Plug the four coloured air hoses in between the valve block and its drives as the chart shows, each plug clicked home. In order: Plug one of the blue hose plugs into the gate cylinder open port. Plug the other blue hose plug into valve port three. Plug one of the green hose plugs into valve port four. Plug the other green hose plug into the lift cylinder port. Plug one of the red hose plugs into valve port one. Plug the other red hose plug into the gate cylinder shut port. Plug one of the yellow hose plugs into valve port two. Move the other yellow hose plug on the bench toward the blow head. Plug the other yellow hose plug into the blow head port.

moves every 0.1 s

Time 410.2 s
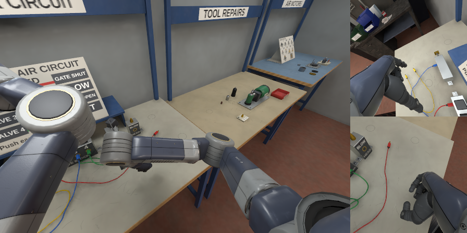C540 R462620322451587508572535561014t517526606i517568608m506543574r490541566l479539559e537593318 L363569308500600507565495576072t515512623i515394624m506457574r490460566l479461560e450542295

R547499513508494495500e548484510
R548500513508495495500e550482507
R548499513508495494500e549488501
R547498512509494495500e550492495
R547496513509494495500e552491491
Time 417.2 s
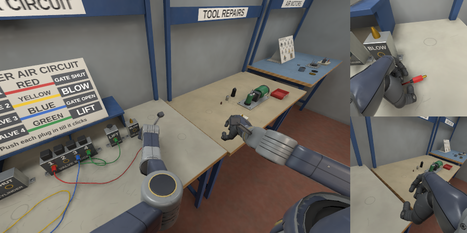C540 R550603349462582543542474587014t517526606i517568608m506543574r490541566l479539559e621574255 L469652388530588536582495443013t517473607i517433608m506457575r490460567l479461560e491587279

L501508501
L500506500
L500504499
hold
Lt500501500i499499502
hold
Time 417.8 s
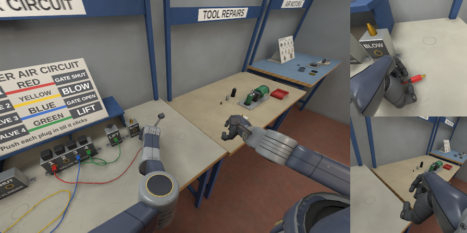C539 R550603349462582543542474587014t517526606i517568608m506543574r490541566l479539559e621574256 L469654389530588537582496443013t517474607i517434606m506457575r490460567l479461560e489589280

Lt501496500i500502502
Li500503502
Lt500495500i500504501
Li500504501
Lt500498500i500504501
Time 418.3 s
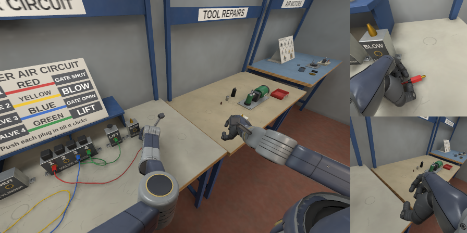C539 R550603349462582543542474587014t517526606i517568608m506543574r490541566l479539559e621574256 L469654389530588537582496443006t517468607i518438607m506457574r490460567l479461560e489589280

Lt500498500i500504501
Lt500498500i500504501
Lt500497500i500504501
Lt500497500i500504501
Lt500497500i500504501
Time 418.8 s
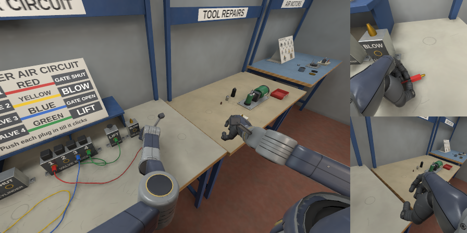C539 R550603349462582543542474587014t517526606i517568608m506543574r490541566l479539559e621574256 L469654389530588537582496443000t518465607i519444607m506457574r490460567l479461560e489589280

Lt500501500i501504501
Lt500499498i500502499r500500499l500500499
Lt501495497i501504497m500500497r500500497l500500498
Lt501491495i501507495l501500497
Lt501490495i502508496m500500497r500500497
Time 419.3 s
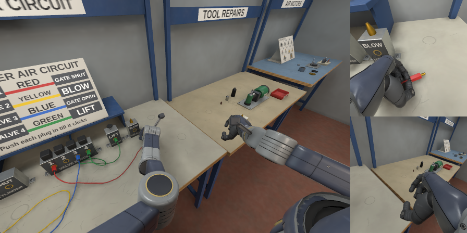C539 R550603349462582543542474587014t517526606i517568608m506543574r490541566l479539559e621574256 L469654389530588537582496443000t518463605i519447605m506457572r490460564l479461558e489589279

Li501507497m500500497r500500497l501499497
Lm500500497r500500497
Lt501492497i500507497m500500497r500500497l500500498
Lm500500497r500500497l500500498
L499501498
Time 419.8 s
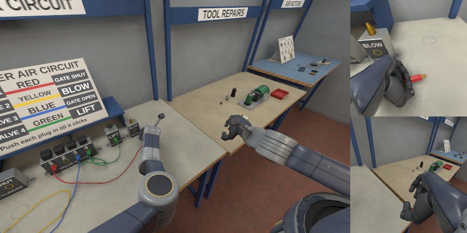C539 R550603349462582543542474587014t517526606i517568608m506543574r490541566l479539559e621574256 L469654389530588537582496443000t518463605i520447606m507457567r490460559l479460554e489589280

L499496498i501508496m500500497r500499497l500499498
L498489497
L497478496t501492497i501507497m500499497l500499498
L494468494t501495498i501504498r500499499
L490460487500498500500t501496499i501503499l500499499
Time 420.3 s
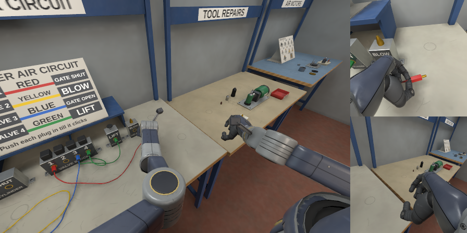C540 R550603349462582543542474587014t517526606i517568608m506543574r490541566l479539559e621574255 L467644387530588537582495444000t518463606i519447607m507456563r490459557l478459551e493584278

L485459478499495499500m500499499r499498499
L480469468499492499500t500495498i500505498
L474482459499490499500t501494497
L472493454499488499500t501493496i501507496
L472499453499487499500t501491496
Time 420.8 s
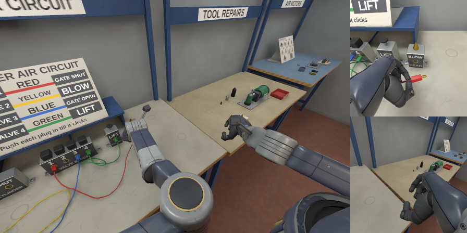C540 R550603349462582543542474587014t517526606i517568608m506543574r490541566l479539559e621574256 L455632368525588540591493459000t517463606i519447607m507455562r490457556l478458551e504573269

L471502454499486498500t502490495i502508495
L470502455499486498500i502509495
L467502457499486499500t501490495
L464501459499486499500
L461502463499486498500
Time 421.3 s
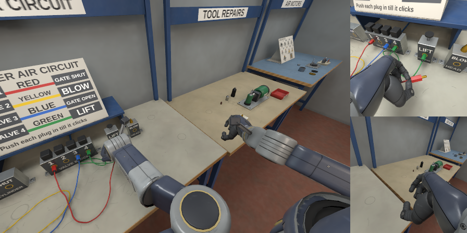C539 R550603349462582543542474587014t517526606i517568608m506543574r490541566l479539559e621574256 L437633345517588545598489484000t517462606i519447607m507455562r490457556l478458551e509572263

L458502467499486498500t502491496i502508496
L456502469499486499500t501495497i501505497
L455502470499486499500t501496498i500505498
L455501470500486498500
L455501470500486498500
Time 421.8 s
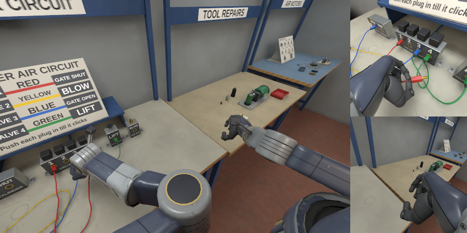C539 R550603349462582543542474587014t517526606i517568608m506543574r490541566l479539559e621574256 L413634329507588547598486511000t517463606i520447608m507455562r490457556l478458551e504572270

L456502471500486498500
L456502471500486499500
L455501470500486499500
L455501470500486499500
L455502470500486498500
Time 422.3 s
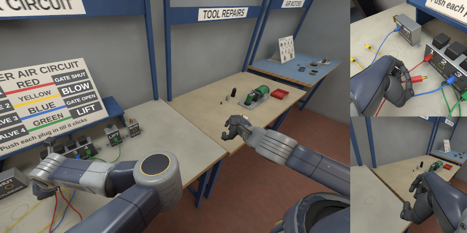C539 R550603349462582543542474587014t517526606i517568608m506543574r490541566l479539559e621574256 L388635314497588548592483536000t517463607i520447608m507455562r490457556l478458551e491573283

L456502471500485498500e464499524
L456501471500485499500
L456502471501486499500
L456504473501487499500
L457507476501487499500
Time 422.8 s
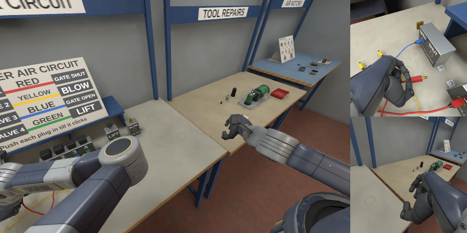C539 R550602349462582543542474587014t517526606i517568608m506543574r490541566l479539559e621573256 L363636299487588547578480559000t517463607i520447608m507455562r490457556l478458551e470573294

L462510482500489499500
L469513489500492499500t501494497i500505497
L477513494501494500500t501493496i500506496
L484511496501496500500t501495497i500505497
L492506498500498500500
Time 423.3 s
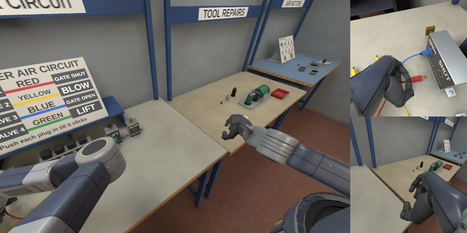C540 R550602349462582543542474587014t517526606i517568608m506543574r490541566l479539559e622573255 L350643295483587545570478568000t517463606i519447608m507455562r490457556l478458551e455578297

hold
hold
hold
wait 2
L500499498
hold
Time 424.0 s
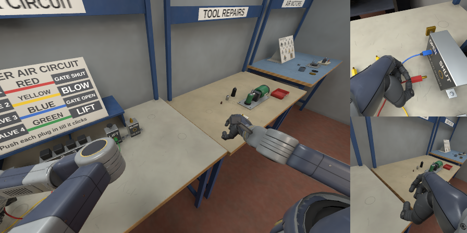C539 R550602349462582543542474587014t517526606i517568608m506543574r490541566l479539559e622573256 L350643295483588545570479568000t517463606i519447608m507455562r490457556l478458551e454578297

hold
hold
L497500503500500499500
L494501507499500499500
L492501510498500499500
L491501511498500498500
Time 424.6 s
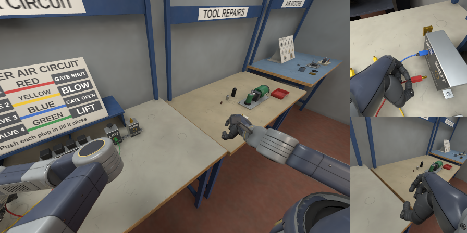C539 R550602349462582543542474587014t517526606i517568608m506543574r490541566l479539559e622573256 L348643298484588544570479568000t517463606i519447608m507455562r490457556l478458551e452578297

L492501509
L494500507499500499500
L496500505
L496500504
L497500503
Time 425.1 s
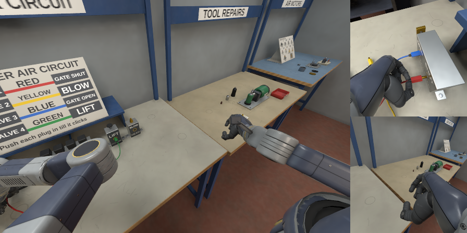C539 R550602349462582543542474587014t517526606i517568608m506543574r490541566l479539559e622573255 L345643302485590542570479569000t517463606i519447608m507455562r490457556l478458551e449579298

L497499502
L497499502
L497500503
Lt502493497
Lt502492497i501506497
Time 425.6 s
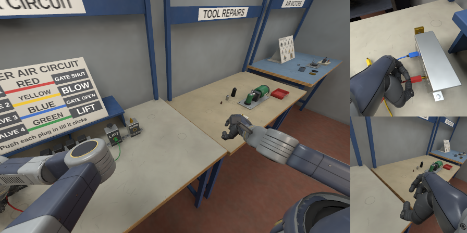C539 R550602349462582543542474587014t517526606i517568608m506543574r490541566l479539559e621573256 L344643304485590542569479569000t516463606i519447608m507455562r490457556l478458551e447579298

Lt502491496i501507496
Li502509495
L499499502t503489494i502510494
L499499503
L498498504
L497498506
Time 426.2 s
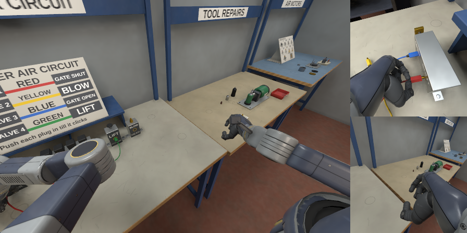C539 R550602349462582543542474587014t517526606i517568608m506543574r490541566l479539559e621573256 L344643304485590542569479569000t516462606i520447608m507455562r490457556l478458551e447579298

L495498508
L495498509
L494498511
L493498512
L493498513501501501500
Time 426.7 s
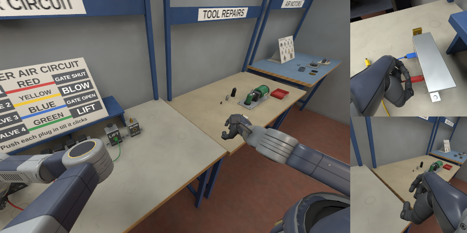C539 R550602349462582543542474587014t517526606i517568608m506543574r490541566l479539559e621573257 L342643306486590542569479569000t516462606i520447607m507455562r490457556l478458551e445580299

hold
hold
L497499507
L499499504
L501500501
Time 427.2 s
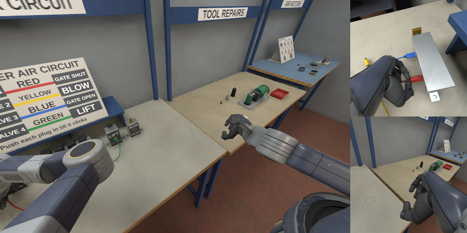C539 R550602349462582543542474587014t517526606i517568608m506543574r490541566l479539559e621573257 L343643306485589542569479569000t516462606i520447607m507455562r490457556l478458551e446580298

L503500499
L503500498
hold
hold
hold
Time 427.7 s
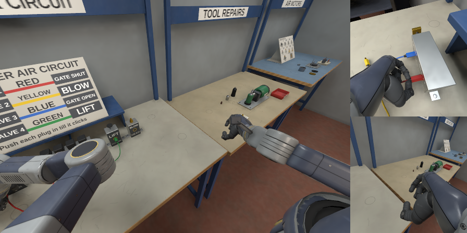C540 R551602349462582543542474587014t517526606i517568608m506543574r490541566l479539559e622573255 L344643305485589542569479569000t517462606i520447607m507455562r490457556l478458551e448579297

L500500501t502490495
L499500503t501495497i500505497m500501503r500501502l500501501
L499499502t501504501i499494500m500502507r500501503l501501503
Lt501511500i498487500m500500508r500502508l501503506
L499500501t501512501i498487500m500501508r500501505l501502507
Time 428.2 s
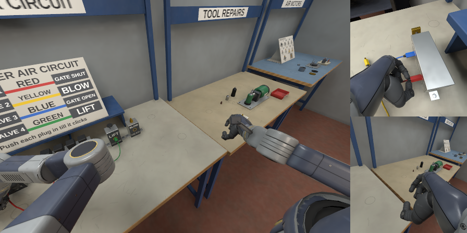C539 R550602349462582543542474587014t517526606i517568608m506543574r490541566l479539559e622573256 L343643306485589542569479569002t517466606i519440607m507456569r490459560l479460554e447579298

Lt500509501m500500505
L501495496t500503500r500500502
L504489492
L507481487500499500500r500500502
L509475481500498501500r500500502
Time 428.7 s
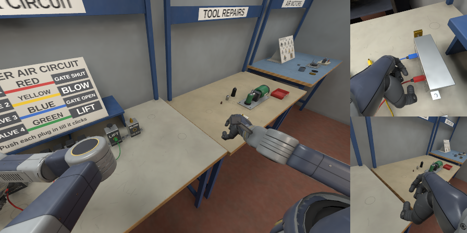C539 R550602349462582543542474587014t517526606i517568608m506543574r490541566l479539559e622573255 L345639303485589542569479569015t517474606i517432607m507456574r490459565l479461559e449577298

L509470472500497502500
L508467464499496502500
L506467459498494502500
L503469457498493503500
L499470456498492504500
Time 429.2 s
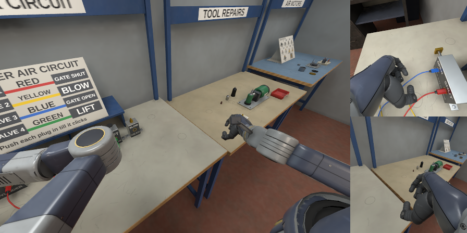C539 R550602349462582543542474587014t517526606i517568608m506543574r490541566l479539559e622573256 L348621284477589539563484576015t517474606i517432607m507456574r490459566l479461559e454569298

L495470457498491504500
L490468460498489505500
L486467462497489505500
L482468465496489505500
L481469467496489505500
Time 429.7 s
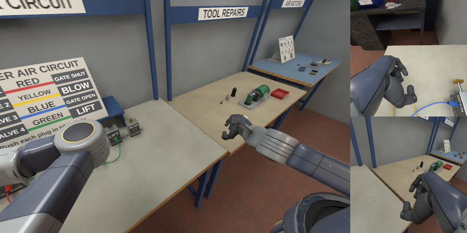C539 R550602349462582543542474587014t517526606i517568608m506543574r490541566l479539559e622573256 L341604263462588528549493587015t517474606i517432607m507456574r490459566l479461559e447565299

L483472472497490504500
L486477476498492503500
L489482481498494503500
L492487486498496502500
L496493493499498501500
